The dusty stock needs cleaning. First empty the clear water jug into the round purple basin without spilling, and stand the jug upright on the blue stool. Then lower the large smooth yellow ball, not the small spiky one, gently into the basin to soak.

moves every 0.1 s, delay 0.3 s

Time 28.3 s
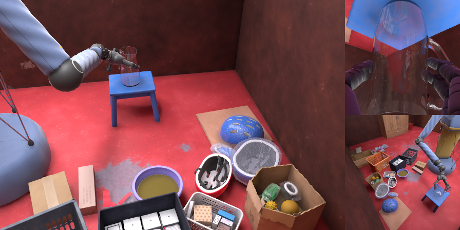C538 R436733664548562562422498563105t500430676i515559679m485555678e403651500

Rt500503500
Rt500502501
hold
R498497498
R496495494499500500500
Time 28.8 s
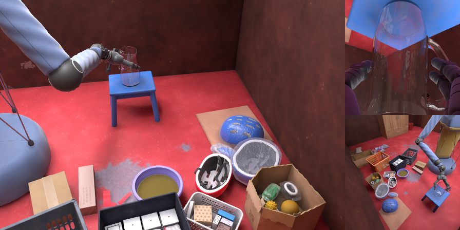C538 R436733664548562562422498563120t500427676i515569679m485570678e403651500

R492489488
R487480484499500500500
R482473478
R479469474
R479469474
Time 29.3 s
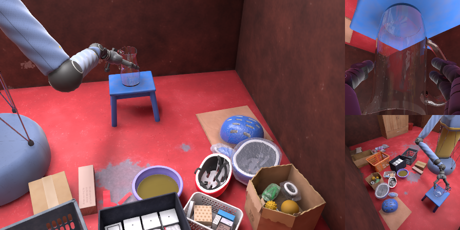C538 R435731661548563561422499563119t500428677i515569679m485570678e403650497

R482472477
R485478483
R490485489
R494491493
hold
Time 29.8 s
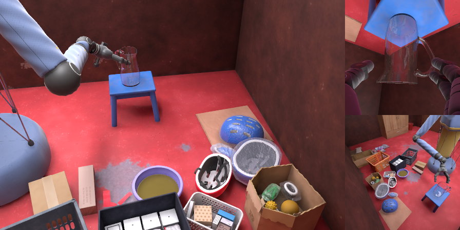C538 R424716648548564561422499562119t500429677i515569679m485570678e406644483

hold
hold
R499493499t500505500i500497500m500496500
R499488497t500512500i500490500m500489500
R503483492498499499500i500490500m500489500
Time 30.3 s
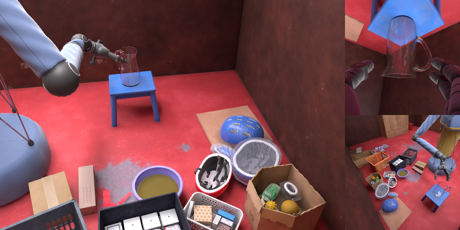C538 R422712644548564561422499563119t500429677i515569679m485570678e406642480

R508480487497498499500t500508500i500489500m500489500
R515476481495498500500t500504500i500491500m500496500
R521474475493497500500t500504500i500496500m500496500
R529474468491496499500t500505500i500496500m500496500
R535475463489495499500t500502500i500495500m500493500
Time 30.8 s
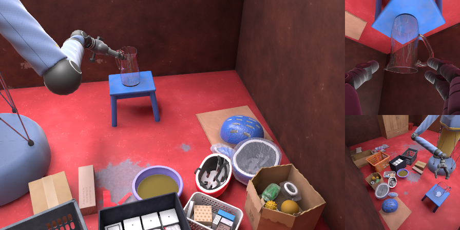C538 R423707642548564560421501562099t500439677i515561679m485560678e410638476

R540477459488495499500t500499500i500498500m500498500
R545479457487494499500t500501500i500498500m500498500
R546481457486494499500t500513499i500490499m500490499
R547480456485495499500t500502500i500501500m500500499
R546480455485495499500i500503500m500502500
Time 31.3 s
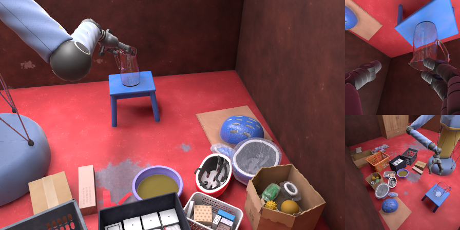C538 R440693623545573551417513554086t500444677i515552679m485552678e424615464

R547480455486494499500t500495500
R546481456486495499500
R546480457486495499500
R547480457485495498500
R546480457486495498500
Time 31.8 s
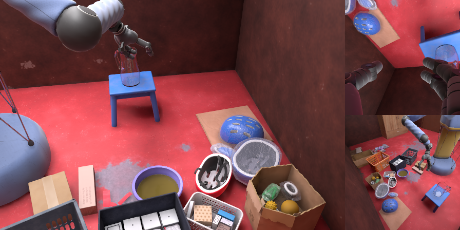C538 R465683599542583537412527540083t500447677i515552678m485551678e436586456

R546480457486495498500
R546480456486495499500
R546480457486495499500
R546480457486495498500
R545480457486495498500
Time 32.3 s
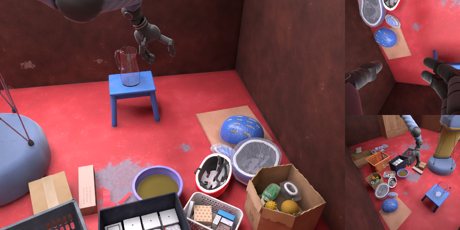C538 R488674577542588522410537524084t500446677i515552678m485552678e441565452

R545480457486494498500
R545481457486495498500
R545481458486495497500
R544481458487495497500
R545480458487495498500
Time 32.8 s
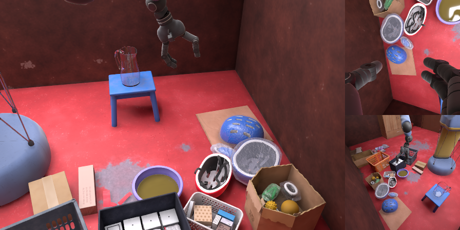C538 R516663550542591502409542502084t500446677i515552678m485552678e442553451

R544481458486495498500
R545481457486494497500
R544481458486495497500
R544480458486495497500
R545482458487494497500
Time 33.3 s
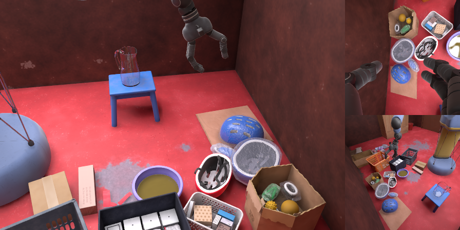C538 R541653526545588485411543482084t500446677i515552678m485552678e443551451

R545481457487494497500
R544481458486495497500
R545481458486495496500
R545481458486494496500
R545480457486494497500
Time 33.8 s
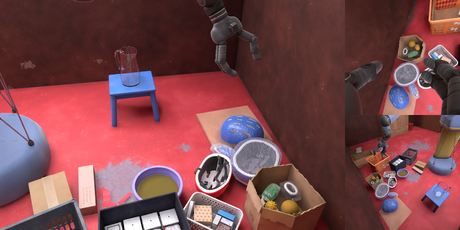C538 R566644502550581469416538462084t500446677i515552678m485552678e444553454

R545480457486495497500
R544481458487494496500
R540483462488494496500
R535483465489495496500
R530486472490496496500
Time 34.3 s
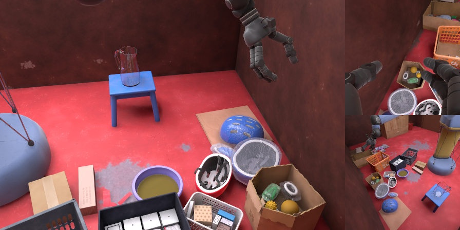C538 R591634478556570456421528445084t500446677i515552678m485552678e446557459

R523488478492497497500
R515491486494497498500
R510493490496498498500
hold
R499498499
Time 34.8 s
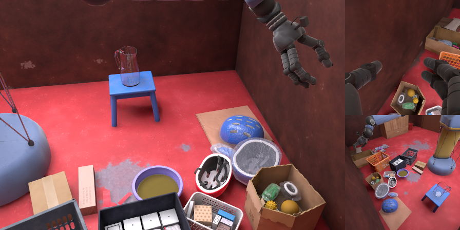C538 R610627460561560449427519435084t500446677i515552678m485552678e449559465

hold
hold
hold
hold
hold
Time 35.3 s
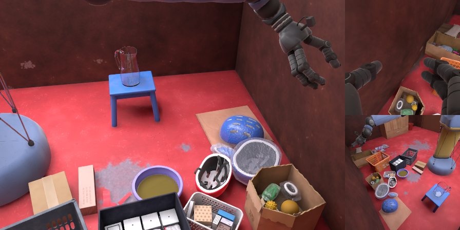C538 R613626457563557448428518433084t500446677i515552678m485552678e449559466

hold
hold
R497498500
R497501500e502508506
R498505500e502513507
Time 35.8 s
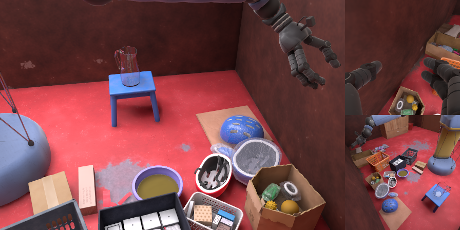C538 R613626457563557448428518433084t500446677i515552678m485552678e449559466

R499509500e502517507
R498512500e502520507
R498515500e502522507
R498518500e502523507
R498519500e502524507
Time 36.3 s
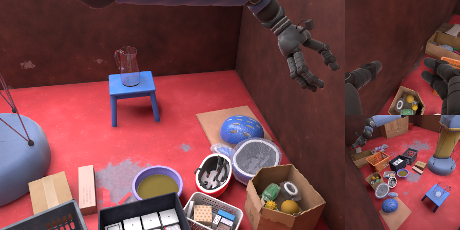C538 R613629457563557448428518433084t500446677i515552678m485552678e449562466

R498518500e502524507
R498516500e502524507
R498514500e502523506
R498516500e502525506
R498519500e502527507
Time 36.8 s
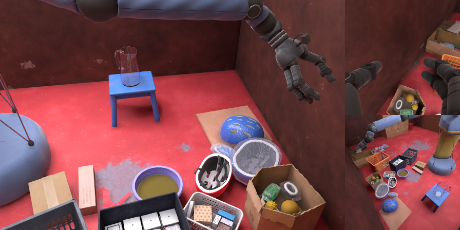C538 R613640457563557448428518433084t500446677i515552678m485552678e449572466

R498519500e502526507
R498517500e502525507
R498516500e502525506
R498517500e502525506
R498518500e502526506
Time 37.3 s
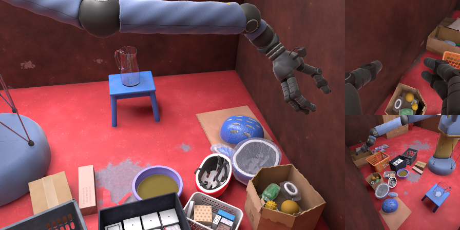C538 R613651457563557448428518433084t500446677i515552678m485552678e449583466

R499519499e502527506
R499520499e502528506
R498521500e502528506
R498521500e502528506
R498520500e502528506
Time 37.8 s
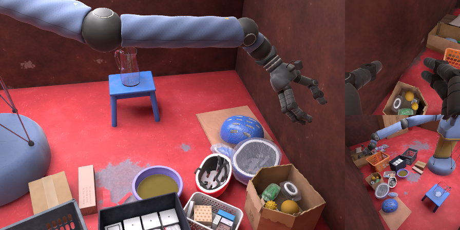C538 R613662457563557448428518433084t500446677i515552678m485552678e449595466

R498521500e502528506
R498521500e502528506
R499520500e502528506
R499519500e502528506
R498519500e502527506
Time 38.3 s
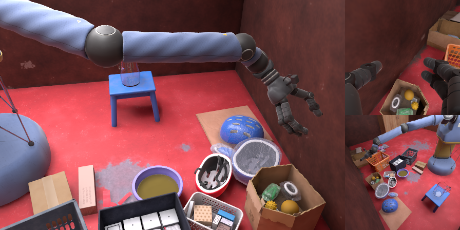C538 R612675457563557448428518433084t500446677i515552678m485552678e449607466

R498520500e501527505
R499518500e501526506
R499515500e502522506
R498515500e502523505
R498519500e501527505
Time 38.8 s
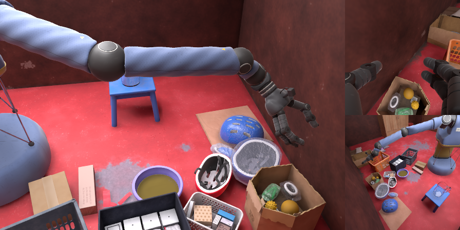C538 R612687457563557448428518433084t500446677i515552678m485552678e449620466

R499519499e502525506
R499518500e502524506
R499517500e501526505
R498517500e501525505
R498516500e502523505
